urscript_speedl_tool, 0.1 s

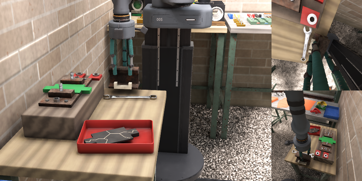R -56 422 1276, 1 100 0, -78 0 62, 54. Base. Camera 521, 0 37 93, 100 1 0

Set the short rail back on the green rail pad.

speedl(in_tool([-0.009, 0.006, -0.111, 0.00, 0.00, 0.00]), a=5)
rq_move(195)
set_base([0.000, 0.000, 0.00])
